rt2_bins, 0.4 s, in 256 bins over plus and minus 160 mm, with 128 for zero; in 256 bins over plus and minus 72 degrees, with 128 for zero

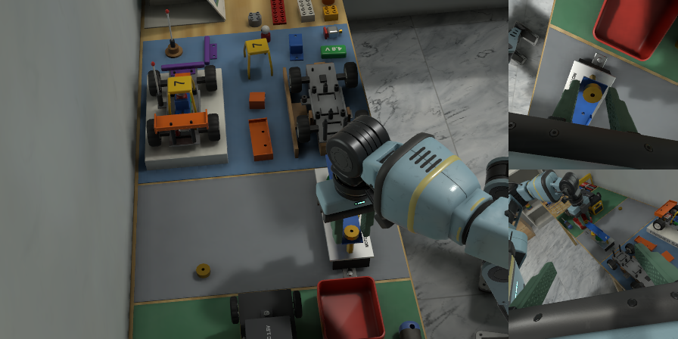R 409 -38 1157, 15 87 -48, 97 -22 -10, 110. L 433 427 872, 0 0 -100, 88 47 0, 38. Base. Camera 373 1171 1887, 18 -63 -75, -97 -23 -5

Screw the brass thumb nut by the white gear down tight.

0 128 128 128 128 128 128 0 128 128 128 128 128 128 226 128 128 128
